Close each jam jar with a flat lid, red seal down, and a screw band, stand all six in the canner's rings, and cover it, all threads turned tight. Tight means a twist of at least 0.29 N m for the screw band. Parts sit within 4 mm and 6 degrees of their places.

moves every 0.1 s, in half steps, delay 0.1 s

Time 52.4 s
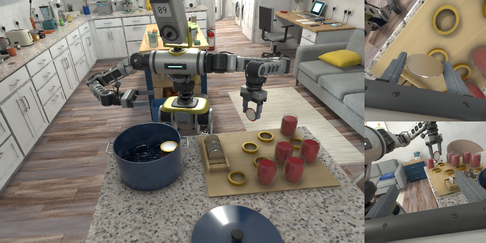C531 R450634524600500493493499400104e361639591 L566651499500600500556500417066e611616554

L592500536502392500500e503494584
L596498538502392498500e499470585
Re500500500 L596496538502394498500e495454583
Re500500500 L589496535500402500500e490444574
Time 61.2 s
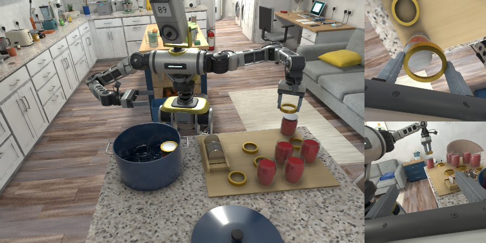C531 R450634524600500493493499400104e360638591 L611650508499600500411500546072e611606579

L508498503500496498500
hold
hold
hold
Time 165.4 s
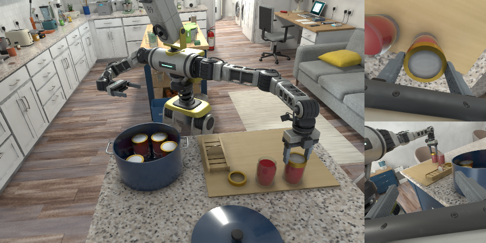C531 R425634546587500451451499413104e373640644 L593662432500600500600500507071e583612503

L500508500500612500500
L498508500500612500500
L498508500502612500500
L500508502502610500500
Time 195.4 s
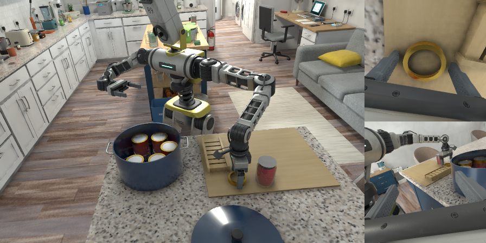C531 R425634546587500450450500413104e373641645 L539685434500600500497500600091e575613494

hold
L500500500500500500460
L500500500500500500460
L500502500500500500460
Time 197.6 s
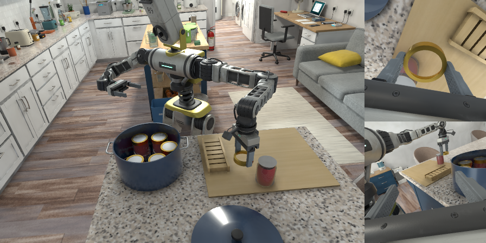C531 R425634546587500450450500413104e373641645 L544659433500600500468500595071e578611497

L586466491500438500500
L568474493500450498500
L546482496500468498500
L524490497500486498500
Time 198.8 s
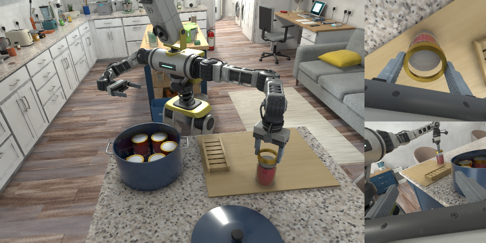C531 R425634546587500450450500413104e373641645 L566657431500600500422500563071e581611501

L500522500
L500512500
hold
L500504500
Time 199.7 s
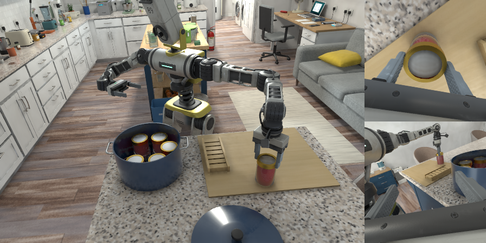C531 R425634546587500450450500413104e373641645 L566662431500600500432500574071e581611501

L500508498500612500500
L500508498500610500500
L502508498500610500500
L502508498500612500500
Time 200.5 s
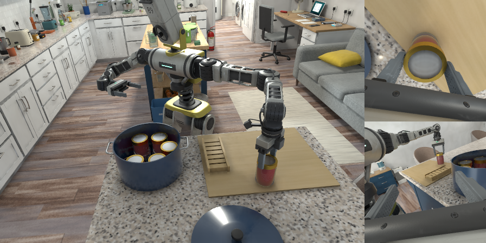C531 R425634546587500450450500413104e373641645 L566662431500600500572500569071e581611501

L499508494500610500500
L499508494500610500500e500506498
L497508496498612500500e502506500
L498508498500612500500e502502500
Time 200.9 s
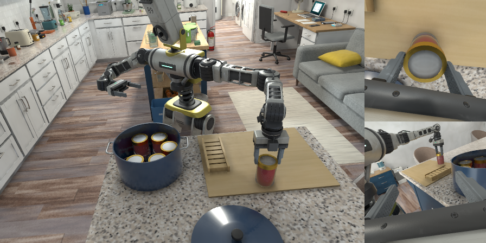C531 R425634546587500450450500413104e373641645 L566662431500600500599500483071e581611501

L498508498500612500500e502500500
L500508500500612500500e502500502
L500508500500612500500e502500500
L500508500500612500500e502500500
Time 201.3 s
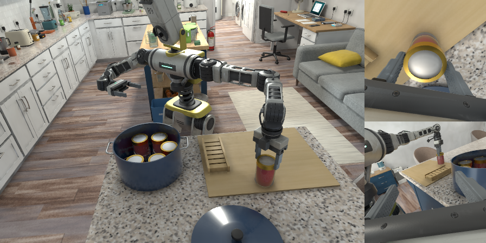C531 R425634546587500450450500413104e373641645 L566662431500600500562500422071e581611501

L500508500500612500500e502500500
L500508500500610500500e502500500
L502508502500610500500e502500500
L502508502500612500500e502500502
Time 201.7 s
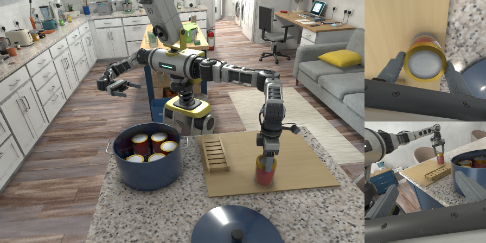C531 R425634546587500450450500413104e373641645 L565663430500600500473500404071e581611501

L502508502500604500500e500500500
L502508502502564500500e500500500
L502508502502524498500e500500500
Le500500500
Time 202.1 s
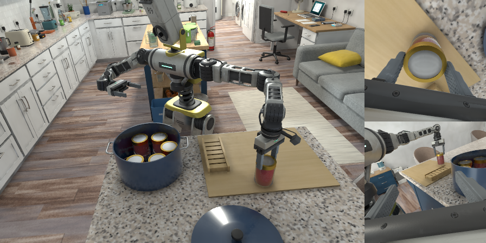C531 R425634546587500450450500413104e373641645 L565663430499600500418499442071e581611501

hold
L504504501500500500500
L504484501
L502460502
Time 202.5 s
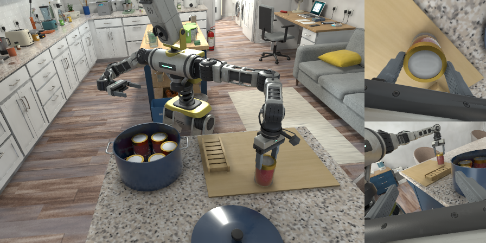C531 R425634546587500450450500413104e373641645 L565663431500600500417500444071e581611501

L481442507500496500500
L457440514500490500500
L440444520498480500500
L427450526500470500500
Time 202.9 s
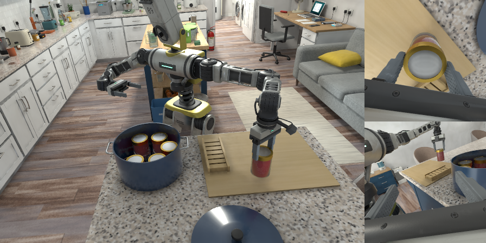C531 R425634546587500450450500413104e373641645 L560652433500600500420500440071e581611500

L406450535500464500500
R502500498 L388448539500464502500
R516500482 L382448542500462502500
R535500459 L382450542500462500500e461490463
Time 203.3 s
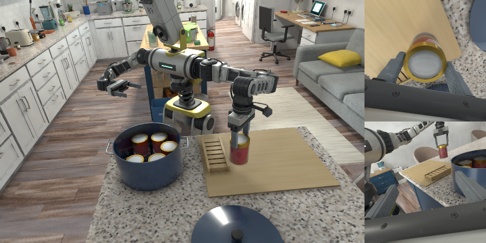C531 R426634545587500450450500413104e373641645 L538641440500600500439500421071e578610497

R554500434 L383450544500460500500
R569500414 L383450548500458502500e446478459
R578500405500500500500 L388454553500452502500e447470463
R582498402 L393456559500450502500e447468467
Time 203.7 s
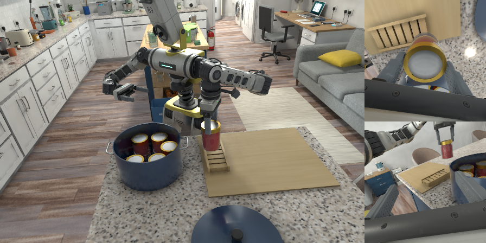C531 R439634529587500451451500413104e372650628 L513631450500600500467500406071e568607488

R582498402 L400460570500456500500e445472469
R582500402 L409466579500464500500e450466476
R580500405 L420474593500468502500e458460485
R575500411 L429482606500468502500e462458491
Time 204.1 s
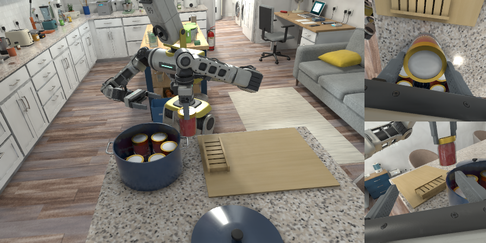C531 R455634511587500451451499413104e376653599 L494624463500600500495500400071e556600481

R560500432500500500500 L439490607500466500500e461458493
R540500452 L442494596502468500500e455460492
R519502473 L434496577502472502500e442464489
L429498558502476502500e432468491
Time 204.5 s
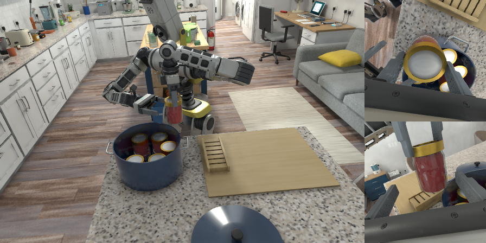C531 R469633495587500451451499413104e384652581 L478622488500600500522500402071e547591479

L437498541500480500500e439474494
L451496529500486500500e451480496
L472496516500492502500e472488500
R500500500500500502460 L487498506e490496499
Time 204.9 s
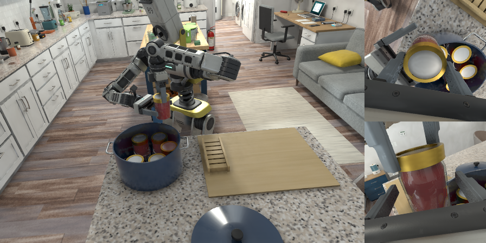C531 R469634494587500451451499413104e384652580 L466622496500600500534500406071e534586478

R500500500500500500460 Le496498501
R500500500500500500460
R502500502500500500490
R502500502500500500490
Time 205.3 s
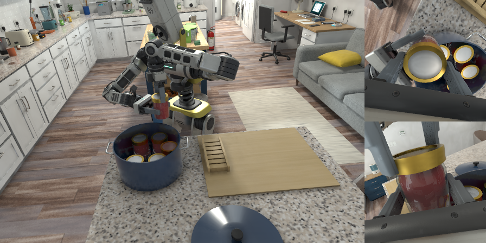C531 R469634494587500451451499413071e384652580 L465622496500600500535500406071e532585478

R502500502500500500490
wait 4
L498496500500542500500
L500498500500584500500
L498498500498598502500
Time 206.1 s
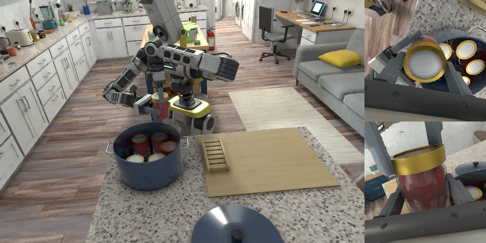C531 R469633494587500450450500413071e384652580 L465622496500600500514500401071e532586477

L500498500500598502500e496510497
L500498500500598500500e502496502
L498498500500598500500e502494502
L498496500500598500500
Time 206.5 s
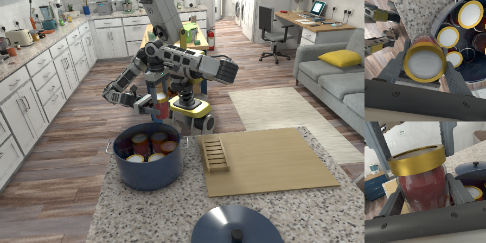C531 R469634494587500451451499413071e384652580 L465622496500600500443500418071e531588476

L498498500500600500500e500498500
L500498502500600500500
L500498502500598500500e500504498
R500500500 L500498502500598500500e504494501
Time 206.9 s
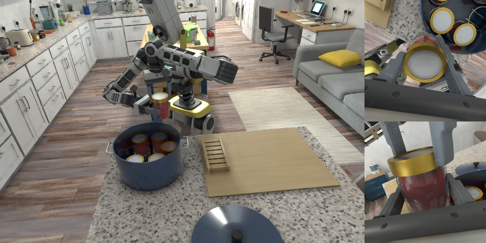C531 R469634494587500451451499413071e384652580 L465622496500600500405500470071e531588476

L500498500500598500500
L500498502500598500500e500506498
L500498500500596500500e503492504
L500498500500580500500
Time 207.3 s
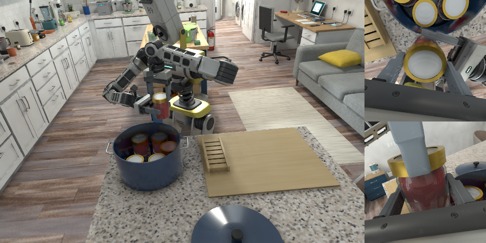C531 R469634494587500451451499413071e384652580 L465623496500600500414500551071e531589476

L502496502500562500500
L502498500500546498500
L502498500500534498500
L502498502500526498500
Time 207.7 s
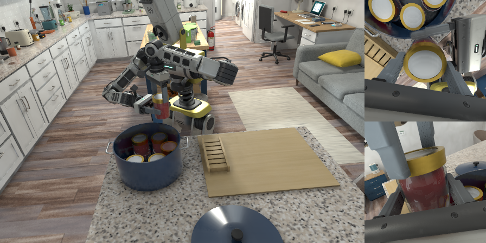C531 R469634494587500451451499413071e384652580 L465623496500600500444499583071e531589476

L502496502498522500500e500500500
L502496500500522500500
L502498500500520498500
L502498500500520498500
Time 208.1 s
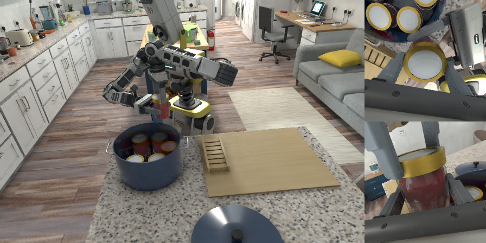C531 R469634494587501451451499413071e384652580 L465623496499600501459499591071e531590476

L502498500498520498500
L502496500498520500500e500496502
L502498502500522500500
L502498502500524498500
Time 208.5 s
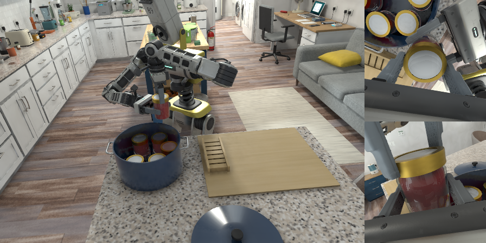C531 R469634494586500450450499414071e384651580 L465623496499600500470500596071e530591475

R500500500500500500500 L500496500500496500500
hold
hold
L500496500500494500500
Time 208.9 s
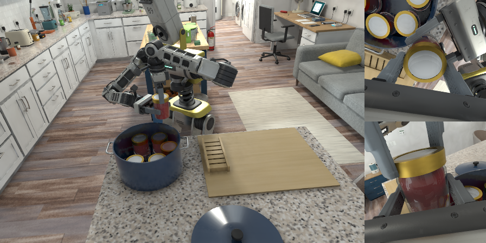C531 R469634494587501451451499413071e384652580 L465623496499600500474500596071e530591475

hold
hold
L500498500500500500500
L500498500498506500500
L500496500500508500500
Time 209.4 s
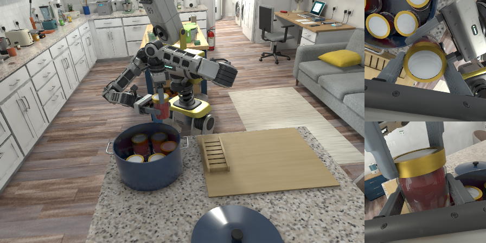C531 R469634494586500450450499414071e384652580 L465623496499600500475500597071e530591475

L500496502500510500500
hold
hold
hold
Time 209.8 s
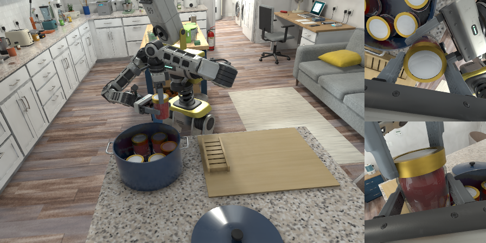C531 R469634494585501447447498415071e383651580 L465623496499600500477500597071e530591475

R502500502500494500533
R500500502
hold
hold
L500496500500500500500
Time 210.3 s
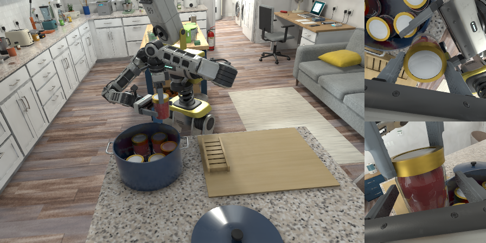C531 R469634494586501449449498414104e383651580 L465623496499600500480500598071e530591475

R500498502
hold
hold
R478500513 L500498500
R451500529 L500498500500502500500
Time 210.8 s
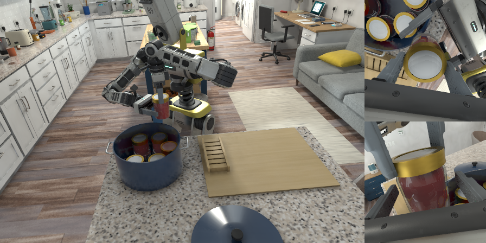C531 R469634494586501450450498414104e383651580 L465623496499600500480500598071e530591475

R424500550
R408500569 L498496498500496500500
R411500588 L491496491500480500500
R423500601 L482496482498462500500e492486503
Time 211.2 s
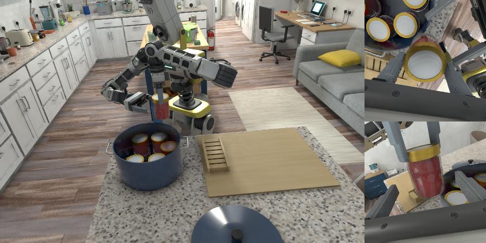C531 R454634504586501449449498414104e377653595 L465623496499600500479500598071e530591475

R428500608 L472496469498438500500e489468510
R430500610 L465496460500416500500e483470508
R433500608 L458496457500404500500e473478506
R437500601500500498500 L458498457500400500500e468484504
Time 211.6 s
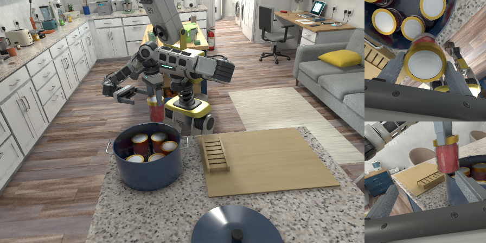C531 R437634527586501449449498414104e372651623 L459623489500600499438500579071e527587476

R450502581 L460498457500398500500e469486506
R467500555 L460496457500396500500e467486506
R484500528 L460496457498396500500e465486507
R495500509 L460498457498396500500e463486509
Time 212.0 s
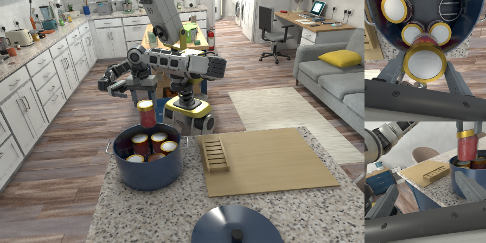C531 R426634545586500449449499414104e373642644 L450623480501600500401501512071e520584478

L460500459500396500500e459490509
L458498459500398502500e457490510
L458498457498398502500e455492512
L458498457498398500500e449494515
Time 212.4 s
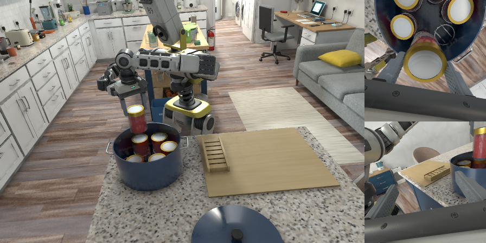C531 R425634546586500449449499414104e374642645 L441623470501600500422501438071e511581479

L460498457500402500500e446498515
L463498461500410500500e448500517
L470498470500432500500
L479496479498456500500
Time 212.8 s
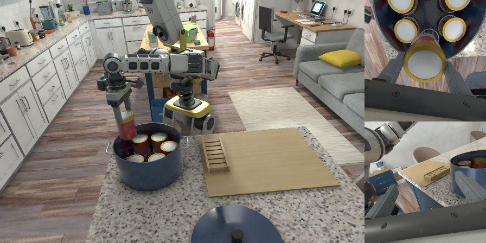C531 R425634545586500449449499414104e374642645 L432624461501600501484501401071e499581483

L490496489498478500500
L498498498
hold
hold
